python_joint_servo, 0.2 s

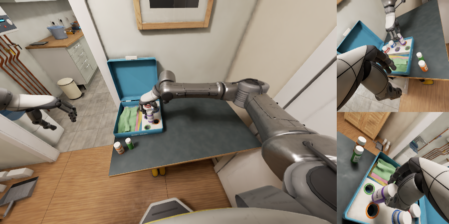R joints 68 44 -68 111 73 -53 0, 611 3 155, 10 -2 -100, 19 98 0, 30, tips 14 26 134, 26 71 135, 7 73 135, -11 47 60. L joints 67 104 -63 133 113 -46 -15, 490 337 284, 0 0 -100, -55 83 0, 48, tips 13 -19 134, 25 -83 135, 7 -83 135, -11 -83 131. Torso joints 783. Base. Head -12 46. Camera 135 -14 633, 68 -14 -72, -20 -98 0
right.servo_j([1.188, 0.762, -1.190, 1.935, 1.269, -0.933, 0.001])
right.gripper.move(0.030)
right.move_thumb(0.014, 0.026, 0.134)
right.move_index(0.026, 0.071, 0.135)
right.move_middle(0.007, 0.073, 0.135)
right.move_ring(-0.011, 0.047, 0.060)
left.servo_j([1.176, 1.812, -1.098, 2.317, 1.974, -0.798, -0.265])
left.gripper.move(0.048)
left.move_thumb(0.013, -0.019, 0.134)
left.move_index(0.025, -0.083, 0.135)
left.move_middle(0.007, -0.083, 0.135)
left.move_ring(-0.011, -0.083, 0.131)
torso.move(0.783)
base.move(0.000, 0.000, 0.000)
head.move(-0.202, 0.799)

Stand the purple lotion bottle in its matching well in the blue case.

right.servo_j([1.218, 0.704, -1.188, 1.802, 1.322, -0.925, -0.084])
right.gripper.move(0.016)
right.move_thumb(0.016, 0.049, 0.128)
right.move_index(0.024, 0.061, 0.132)
right.move_middle(0.006, 0.061, 0.131)
left.servo_j([1.175, 1.812, -1.098, 2.317, 1.975, -0.797, -0.266])
left.move_middle(0.006, -0.083, 0.135)
